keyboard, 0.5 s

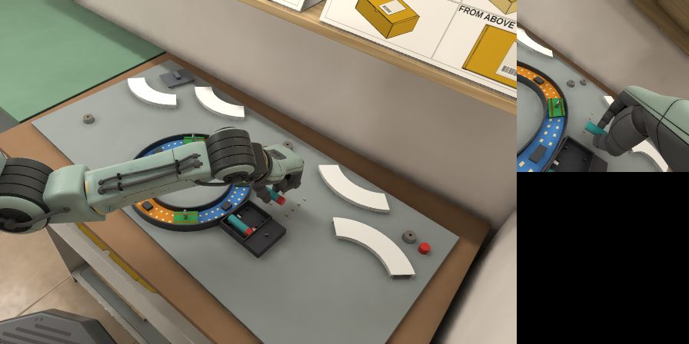R 64 663 583, 7 100 7, 68 -9 73, 5, tips 19 38 149, 22 70 150, 8 53 84, -13 49 74. Base. Camera 1510, 4 72 69, 100 -5 0

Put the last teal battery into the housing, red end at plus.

> a38 f19 s23 i5 l5 x5 thumb 1 0 -1 middle 0 0 -1
